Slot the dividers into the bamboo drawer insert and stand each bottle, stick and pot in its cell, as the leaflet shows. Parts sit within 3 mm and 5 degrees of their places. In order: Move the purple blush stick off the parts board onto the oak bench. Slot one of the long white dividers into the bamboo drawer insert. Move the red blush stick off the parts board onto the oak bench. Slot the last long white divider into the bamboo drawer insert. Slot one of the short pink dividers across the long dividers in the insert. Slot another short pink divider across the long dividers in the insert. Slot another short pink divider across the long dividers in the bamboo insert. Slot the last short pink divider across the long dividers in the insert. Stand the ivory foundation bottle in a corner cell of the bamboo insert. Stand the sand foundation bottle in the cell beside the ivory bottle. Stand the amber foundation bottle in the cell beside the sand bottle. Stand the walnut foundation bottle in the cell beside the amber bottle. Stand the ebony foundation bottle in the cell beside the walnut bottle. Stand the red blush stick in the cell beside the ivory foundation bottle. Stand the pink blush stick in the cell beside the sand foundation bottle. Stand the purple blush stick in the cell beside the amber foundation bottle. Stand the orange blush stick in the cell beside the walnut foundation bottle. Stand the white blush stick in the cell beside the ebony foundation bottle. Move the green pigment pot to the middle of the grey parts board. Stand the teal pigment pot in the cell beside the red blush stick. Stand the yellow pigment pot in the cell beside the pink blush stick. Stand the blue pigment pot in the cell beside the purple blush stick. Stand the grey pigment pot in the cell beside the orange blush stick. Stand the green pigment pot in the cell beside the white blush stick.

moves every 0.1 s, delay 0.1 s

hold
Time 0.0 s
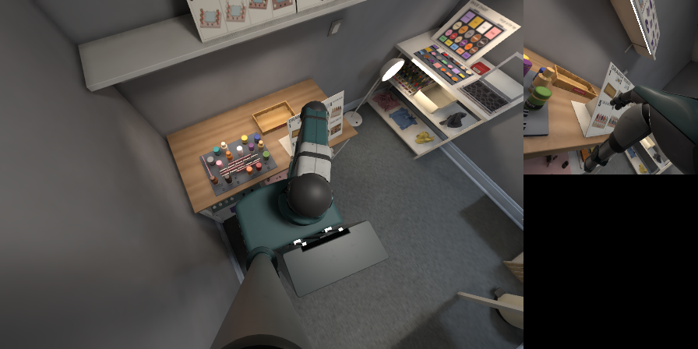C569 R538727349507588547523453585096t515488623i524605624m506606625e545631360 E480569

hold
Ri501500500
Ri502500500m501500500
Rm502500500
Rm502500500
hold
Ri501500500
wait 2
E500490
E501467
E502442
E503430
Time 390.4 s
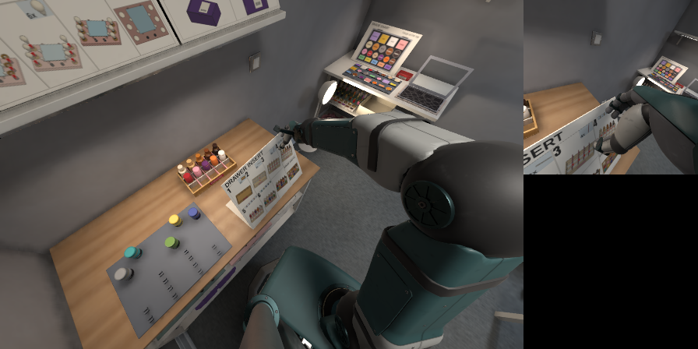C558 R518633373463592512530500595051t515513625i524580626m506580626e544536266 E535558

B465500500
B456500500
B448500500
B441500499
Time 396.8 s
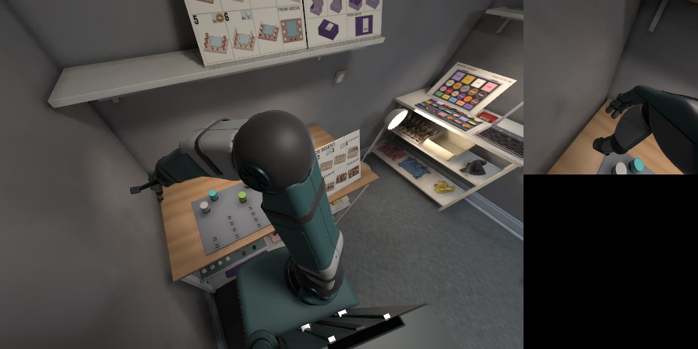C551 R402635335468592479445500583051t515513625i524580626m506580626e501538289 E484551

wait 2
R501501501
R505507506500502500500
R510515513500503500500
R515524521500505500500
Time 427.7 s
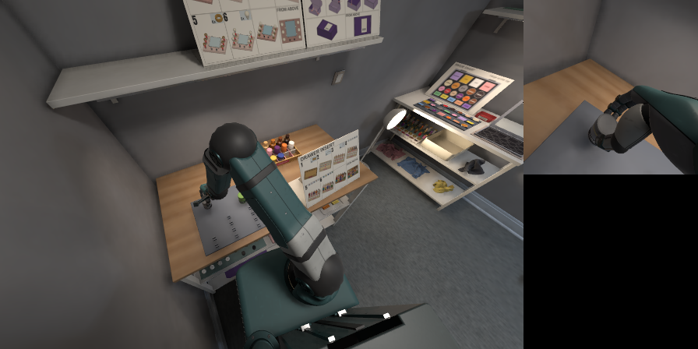C551 R429690363479597489454500589036t515520624i524571625m507571625e484561318 E484551

R543494535500512500500
R543495535500512500500
R544495535500511500500
R545495535500511499500
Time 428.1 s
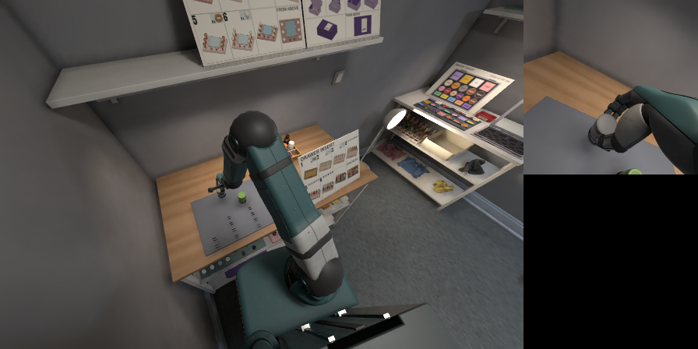C551 R446687377476597492470500595036t515520624i524571625m507571625e494558323 E484551

R545495535500511500500
R545495536501511500500
R544495536501511500500
R544496535500511500500
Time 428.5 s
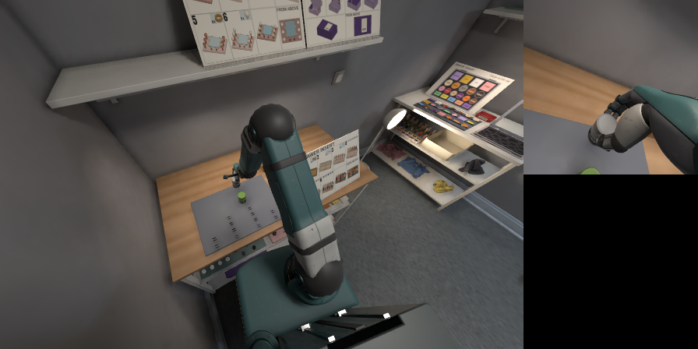C551 R465685392475597497487500599036t515520624i524571625m507571625e504557328 E484551

R545495535500511500500
R545495534500510499500
R545495534500510499500
R545495535500510500500
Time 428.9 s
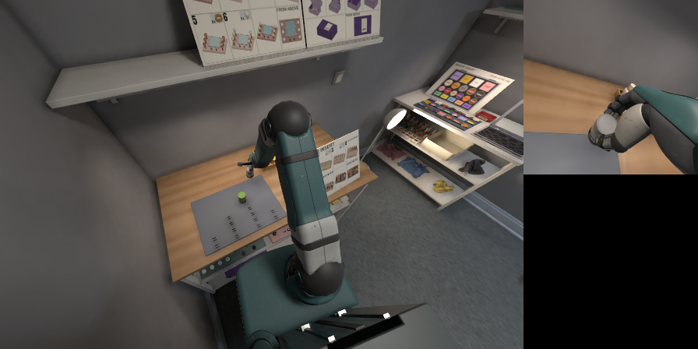C551 R483683407475597500503500600036t515520624i524571625m507571625e513558332 E484551

R544495535501509500500
R544495534501509500500
R545495534500509500500
R545495534500508500500
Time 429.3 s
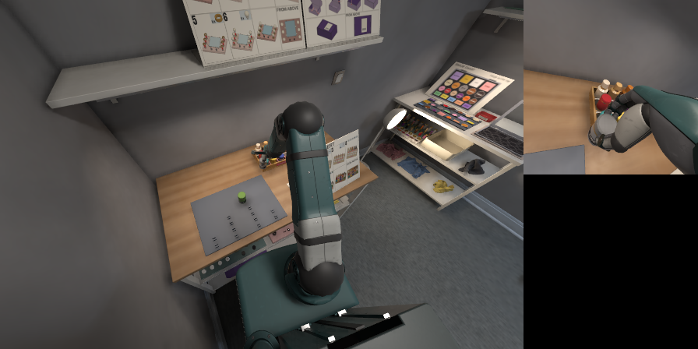C551 R501681422476597504517500599036t515520624i524571625m507571625e521561337 E484551

R544495534501508499500
R544495534501507500500
R544494534500507500500
R544494534500507500500
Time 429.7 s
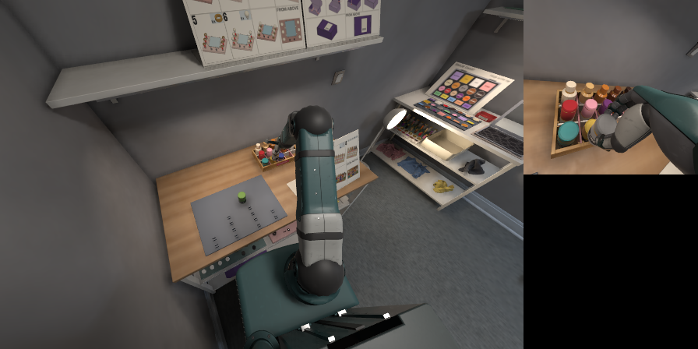C551 R520679438476597507529500596036t515520624i524571625m507571625e529567342 E484551

R542502532501507500500
R537514528501506500500
R526522520
R512522509
